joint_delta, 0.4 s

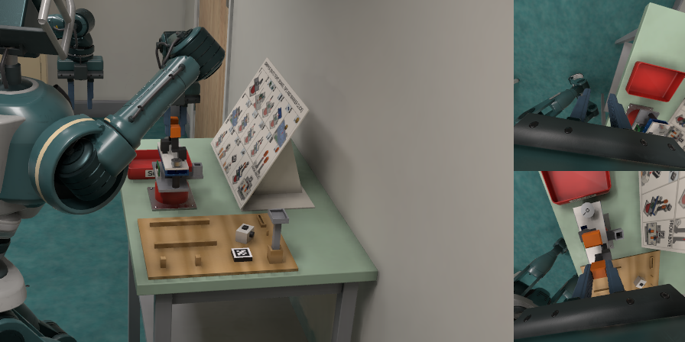R joints 127 3 -118 82 -50 75 3, 451 24 190, 1 -2 -100, 87 -49 2, 23. L joints 108 71 -89 120 -75 103 -70, 364 301 187, -1 -1 -100, 86 -50 -1, 32. Torso joints 320. Base. Camera -681 -1425 930, 64 65 -41, 74 -67 7

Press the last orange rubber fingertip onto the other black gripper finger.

R497492499488501503504477 L500500500499500500500500 B500500500
